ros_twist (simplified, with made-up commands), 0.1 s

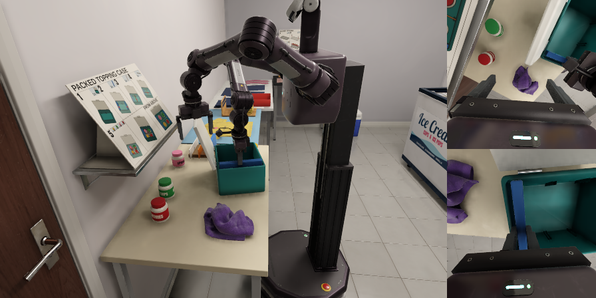R 347 59 166, 1 -7 -100, 8 -99 7, 19. L 521 143 341, 0 0 -100, -94 -34 0, 110. Base. Camera 397 1132 736, 2 -90 -43, -100 1 -5

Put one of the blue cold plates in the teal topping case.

right_twist: {linear: {x: 0.002, y: 0.000, z: -0.026}, angular: {x: 0.04, y: 0.01, z: 0.00}}
right_gripper: {position: 0.056}
left_twist: {linear: {x: 0.000, y: 0.000, z: 0.000}, angular: {x: 0.00, y: 0.00, z: 0.00}}
left_gripper: {position: 0.110}
cmd_vel: {linear: {x: 0.000, y: 0.000}, angular: {z: 0.00}}
